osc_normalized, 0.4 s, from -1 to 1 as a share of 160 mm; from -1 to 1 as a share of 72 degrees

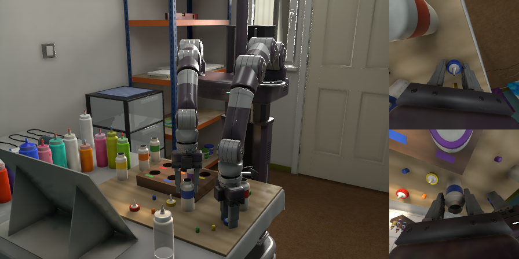R 543 133 83, 11 7 -99, -56 83 0, 47. L 543 289 22, -1 0 -100, 55 83 0, 39. Base. Camera 1358 728 597, -78 -54 -30, -57 82 -1

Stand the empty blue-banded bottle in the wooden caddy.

[0.001, 0.000, 0.048, 0.000, 0.000, 0.000, 0.36, -0.002, -0.003, 0.001, 0.000, 0.000, 0.000, 0.55, 0.000, 0.000, 0.000]
